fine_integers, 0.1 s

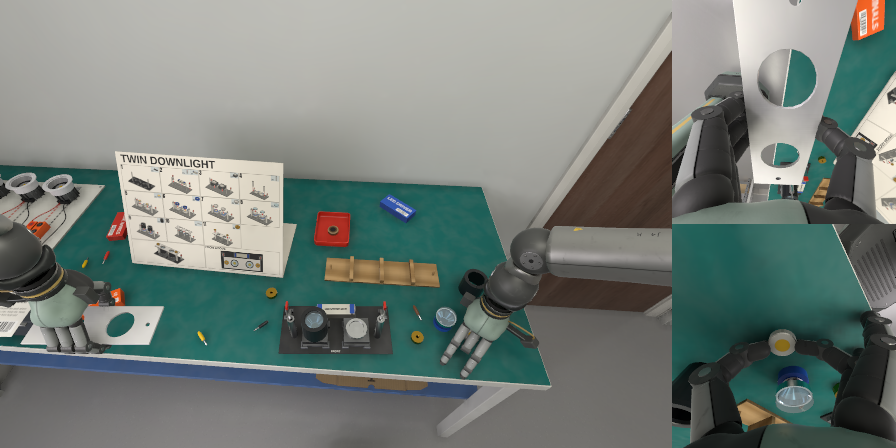R 433 -312 809, 0 0 -100, -77 64 0, 25, tips 0 -24 129, 23 87 140, 0 19 130, -23 91 139. L 388 438 962, -1 0 -100, 100 0 -1, 48, tips 0 37 144, 23 -28 146, 0 -28 146, -23 -29 146. Base. Head 0 48. Camera 133 1 1532, 67 0 -74, 0 -100 0
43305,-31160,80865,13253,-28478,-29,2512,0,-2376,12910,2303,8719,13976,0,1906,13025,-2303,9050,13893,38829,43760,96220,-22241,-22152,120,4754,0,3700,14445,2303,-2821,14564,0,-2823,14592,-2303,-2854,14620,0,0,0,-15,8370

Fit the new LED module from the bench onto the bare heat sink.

43411,-31221,82299,13259,-28501,18,1030,0,-1981,12766,2303,8219,14276,0,1363,12821,-2303,8750,14093,38839,43736,96276,-22244,-22152,105,3288,0,2692,14299,2303,-2249,14473,0,-2178,14502,-2303,-2291,14536,10,5,-1,-29,8365
